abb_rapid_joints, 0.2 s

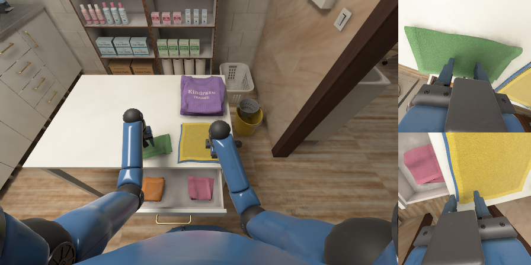R joints -21 10 107 -3 -109 -71, 488 -74 887, 15 0 -99, 99 0 15, 42. L joints 7 20 85 0 -105 10, 553 272 842, 0 0 -100, 30 -95 0, 49. Torso joints 682. Base. Head 0 55. Camera 103 0 1598, 57 0 -82, 0 -100 0
T_ROB_R: MoveAbsJ [-20.6,10.1,107.0,-3.1,-108.9,-70.8], vmax, fine, tool0;
T_ROB_R: g_MoveTo 42.3;
T_ROB_L: MoveAbsJ [6.9,20.2,84.8,0.0,-105.2,10.5], vmax, fine, tool0;
T_ROB_L: g_MoveTo 49.2;
Set_torso [682.5];
Set_base [0.0,0.0,0.0];
Set_head [-0.1,55.0];

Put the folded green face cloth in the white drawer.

T_ROB_R: MoveAbsJ [-19.6,10.0,106.9,-3.0,-108.8,-71.8], vmax, fine, tool0;
T_ROB_L: MoveAbsJ [6.9,19.9,83.0,0.0,-103.0,10.4], vmax, fine, tool0;
